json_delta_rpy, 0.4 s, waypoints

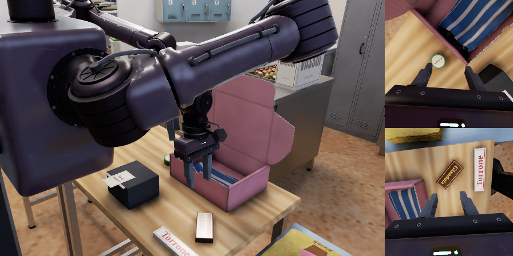R 356 -115 143, 0 -11 -99, -100 1 -1, 48. L 487 144 142, 8 -10 -99, -77 -64 0, 69. Base. Camera -135 -614 603, 62 67 -41, 74 -67 3

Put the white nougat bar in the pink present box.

{"right": {"position": {"x": -90.8, "y": -8.8, "z": -9.3}, "rotation": {"roll": -8.3, "pitch": 0.1, "yaw": 1.0}, "grip": 0.52}, "left": {"position": {"x": 3.7, "y": 40.8, "z": -26.5}, "rotation": {"roll": -0.9, "pitch": -0.6, "yaw": 20.0}, "grip": 0.71}, "base": {"forward": 0.1, "left": -0.2, "turn_left": 0.0}}
